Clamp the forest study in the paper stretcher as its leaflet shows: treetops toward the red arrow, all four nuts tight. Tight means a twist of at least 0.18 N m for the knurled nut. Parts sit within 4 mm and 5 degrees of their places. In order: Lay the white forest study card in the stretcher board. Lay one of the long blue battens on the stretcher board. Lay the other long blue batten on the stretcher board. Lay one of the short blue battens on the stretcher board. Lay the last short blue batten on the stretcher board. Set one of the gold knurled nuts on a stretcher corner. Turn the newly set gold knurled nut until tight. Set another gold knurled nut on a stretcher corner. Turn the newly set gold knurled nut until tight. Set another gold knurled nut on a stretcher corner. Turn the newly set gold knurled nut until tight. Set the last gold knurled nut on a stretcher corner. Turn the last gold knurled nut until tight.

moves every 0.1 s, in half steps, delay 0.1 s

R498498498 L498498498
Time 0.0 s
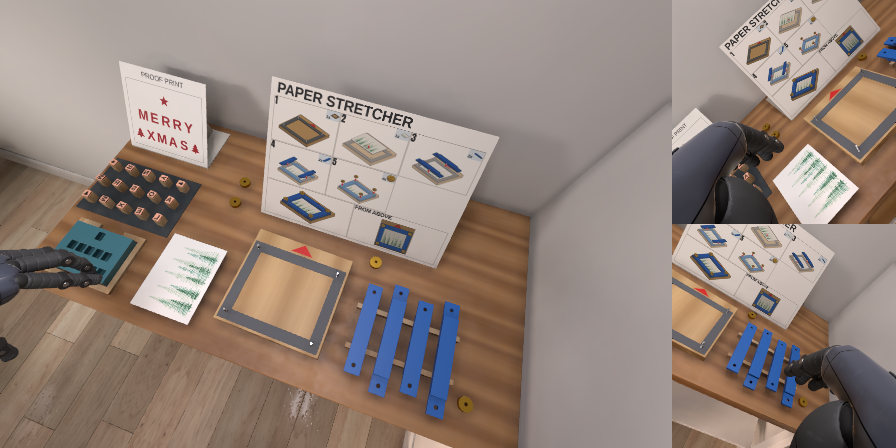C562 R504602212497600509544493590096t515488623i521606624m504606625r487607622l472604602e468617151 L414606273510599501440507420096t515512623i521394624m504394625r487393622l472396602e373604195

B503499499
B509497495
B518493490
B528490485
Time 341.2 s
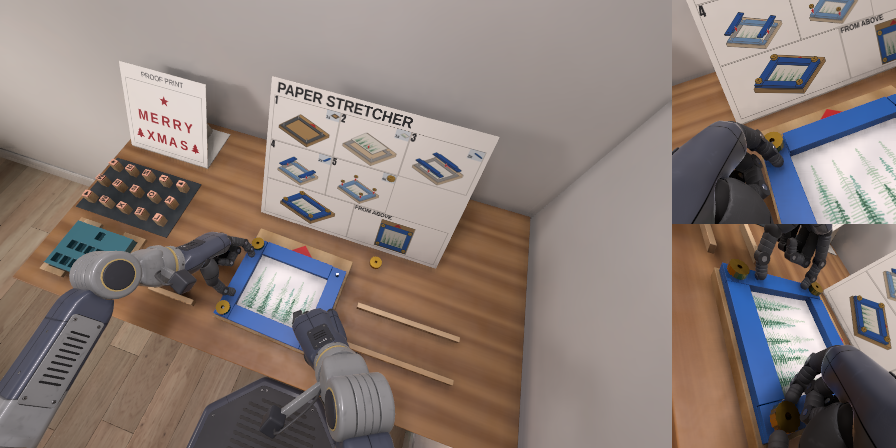C562 R494659270499600500457500590015t517526607i518567607m506544569r490542562l479541556e518611172 L457656304540590485464500407047t517495623i515410624m507457574r490460566l479461559e405614214

Rt488502500i511497500
Rt487503500i510495500 Lt494503499
Rt492504500i506495500
Rt499506499i500494499 Lt494503500
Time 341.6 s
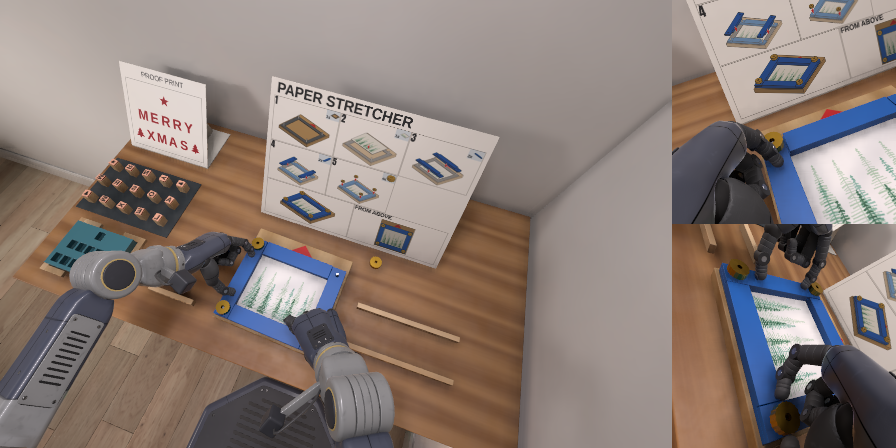C562 R493659270499600500457500590011t504528607i530565607m506544569r490542562l479541556e518611172 L457656304540591485464500407047t517495623i515410624m507457574r490460566l479461559e405614214

Rt505508499i497492498 Lt495502500
Rt506508499i496492498 Li499502500
Rt506505499i497495498 Lt494502500
Rt506504499i496496498 Lt495501500
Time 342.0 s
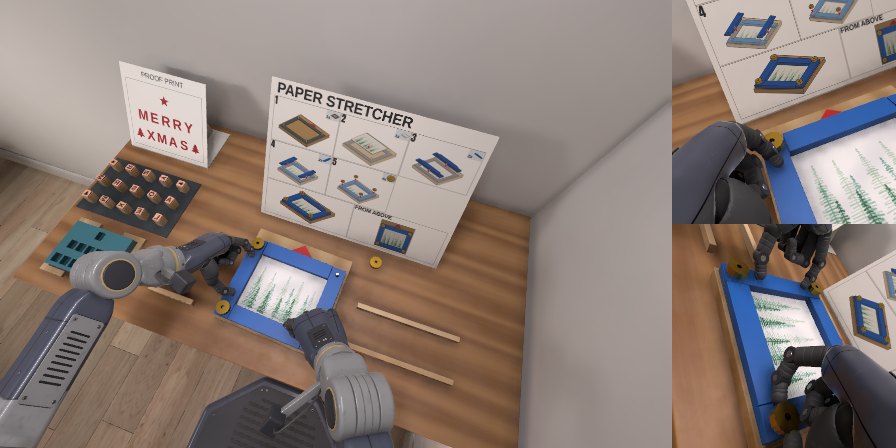C562 R494659270499600500457500590004t505533607i529560607m506544569r490542562l479541556e518611172 L457656304540591485463500407047t517496623i515411624m507457574r490460566l479461559e404614214

Rt507503498i495496498
Rt507503498i494497498
Rt508503498i494496498 Lt495501500
Rt508503497i494496497
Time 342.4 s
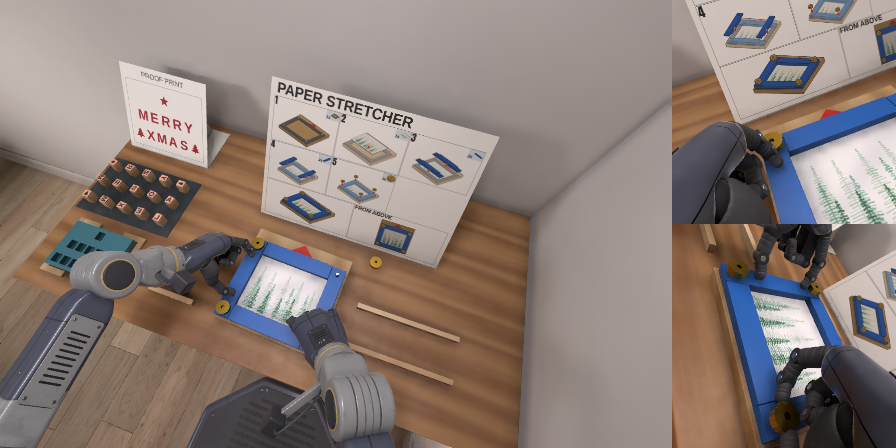C562 R494659270499600500457500590007t509532608i525563608m506544569r490542562l479541556e518611172 L457656304540591485463500407047t517495623i515410624m507457574r490460566l479461559e405614214

Rt508503497i495494497
Rt507504497i496494497 Li500503501
Rt506504497
Rt502498499i499501499 Lt495500501
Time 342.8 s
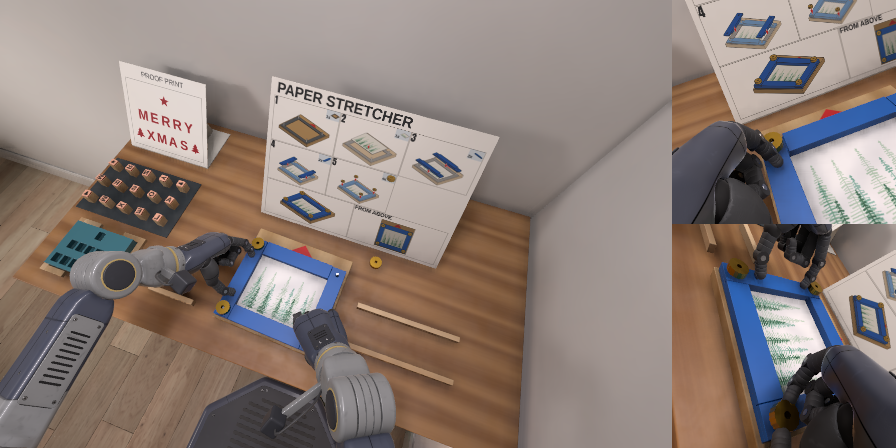C562 R494659270499600500457500590010t516530608i518564608m506544569r490542562l479541556e518611172 L457656304540591485463500407047t517495623i515411624m507457574r490460566l479461559e405614214

Rt501496499i500504499
Rt499497500i501504500 Lt495500500
Rt495498500i505502500
Rt490501500i510498500 Lt495501500i500502500
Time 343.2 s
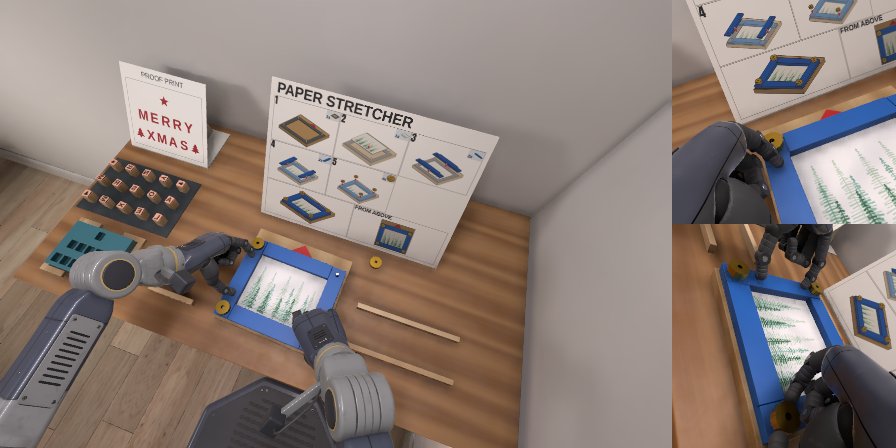C562 R493659270499600500457500590015t517526607i518568607m506544569r490542562l479541556e518611172 L457656304540591485463500407046t517495624i515411625m507457574r490460566l479461559e405614214

Rt487503500i512496500
Rt490504500i508495500
Rt496505500i502494500 Lt495502500
Rt503507499i498493499 Lt496502500
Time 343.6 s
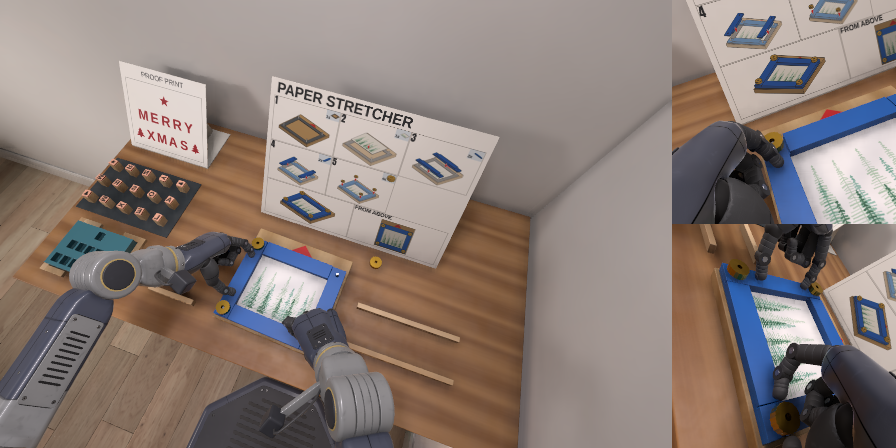C562 R493659270499600500457500590010t503529607i531564608m506544569r490542562l479541556e518611172 L457656304540590485463500407046t517495624i515411624m507457574r490460566l479461559e404614214

Rt506508498i496492498
Rt506506499i496494498
Rt505504499 Lt496503499i500502499
Rt506504499i496496498
Rt507503498i495497498 Lt495503500
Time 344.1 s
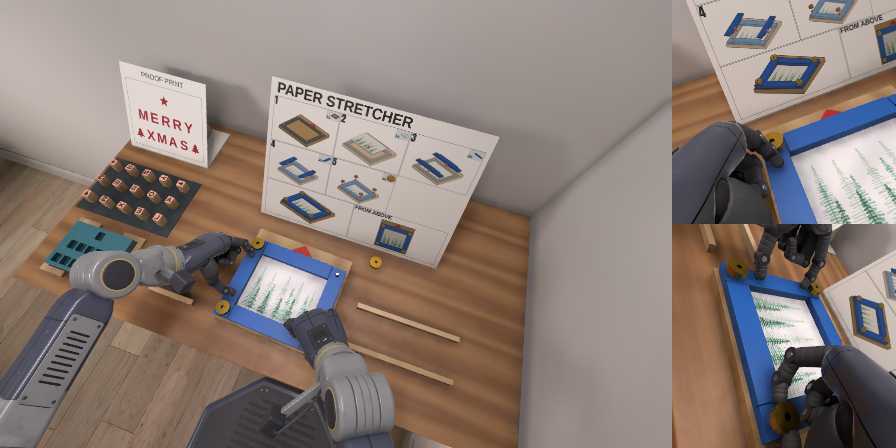C562 R494659270499600500457500590005t506532607i529560608m506544569r490542562l479541556e518611172 L457656304540591485463500407046t517495623i515411624m507457574r490460566l479461559e405614214

Rt508503498i494497498 Lt494503500
Rt509503497i494497497
Rt508503497i494495497 Lt494502500
Rt507503497i495494497 Li500501501
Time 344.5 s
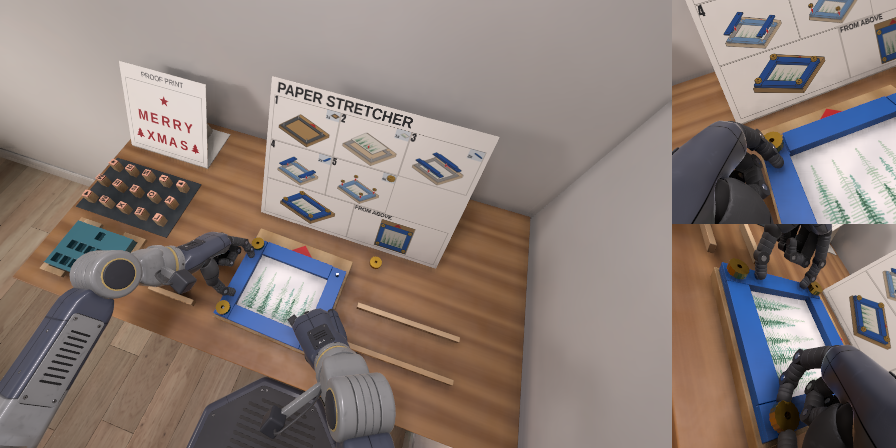C562 R494659270499600500457500590008t511531608i524564608m506544569r490542562l479541556e518611172 L457656304539591484463500407046t517495623i515412623m507457574r490460566l479461559e405614214

Rt506504497 Lt495502500
Rt503498499i498500499 Li500500501
Rt502497499i500503499
Rt501497499i501504499 Lt495503500
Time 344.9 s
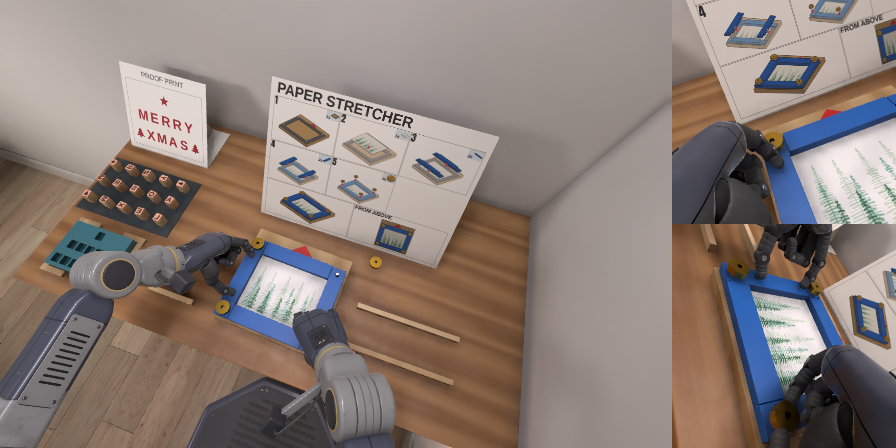C562 R494659270499600500457500590011t517529608i518565608m506544569r490542562l479541556e518611172 L457656304540591485464500407046t517495623i515412624m507457574r490460566l479461559e405614214

Rt497498499i503503500
Rt492500500i508500500
Rt487502500i511497500 Li499499500
Rt488503500i510495500
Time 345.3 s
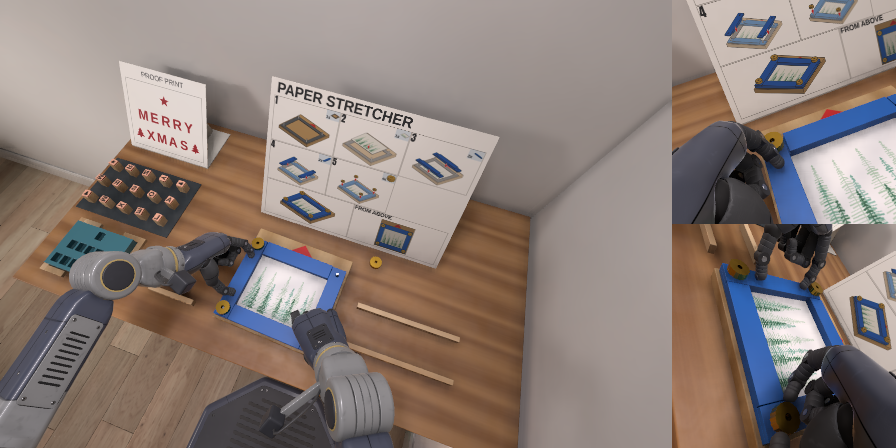C562 R493659270499600500457500590016t514526607i521568607m506544569r490542562l479541556e518611172 L457656304540591485464500407046t517495623i515412624m507457574r490460566l479461559e404614214

Rt494504500i505494500 Li499498500
Rt500506499i499493499 Lt494503500
Rt505508499i496492498
Rt506507499i495493498 Lt494504500
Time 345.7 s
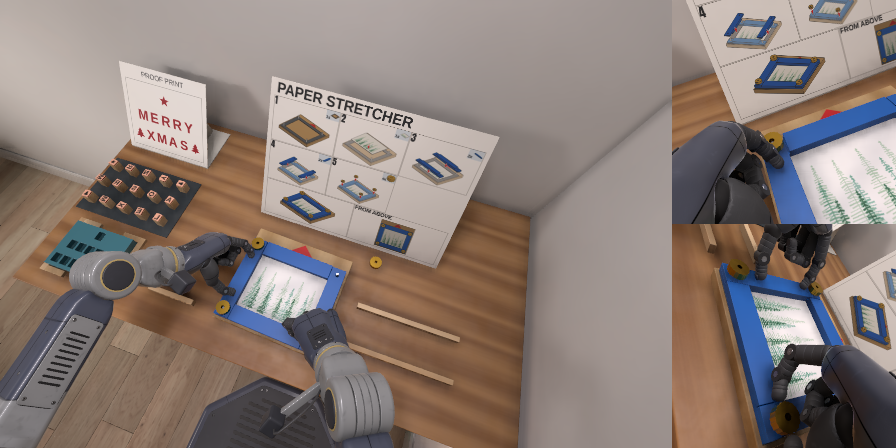C562 R493659270499600500457500590008t504530607i530561607m506544569r490542562l479541556e518611172 L457656304540590485463500407046t517495623i515412624m507457574r490460566l479461559e404614214

Li500498499
Rt506504499i496496498 Li500497499
Rt507504498i496496497
Rt508504498i495496498 Lt494505500i500499500
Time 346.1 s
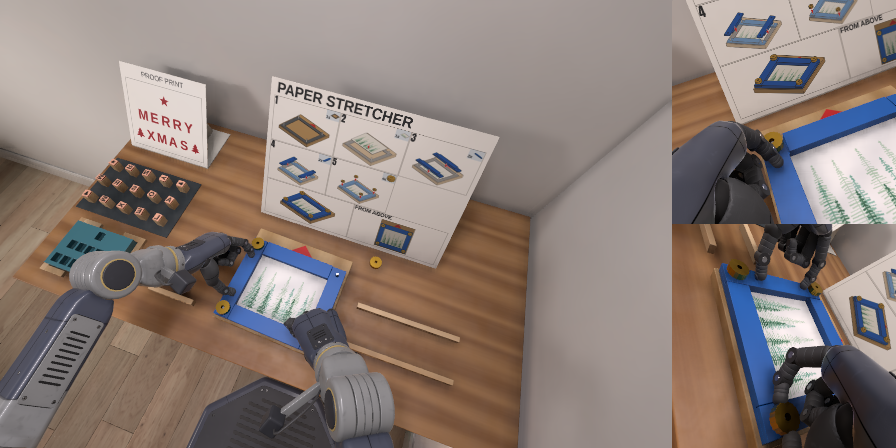C562 R493659270499600500457500590005t506532607i528560608m506544569r490542562l479541556e518611172 L457656304540590484463500407046t517495624i515410624m507457574r490460566l479461559e405614214

Rt508503497i494496497 Li500501501
Rt508503497i494495497
Rt508503497i495494497 Lt494505499
Ri497494497 Lt494505499i500501500
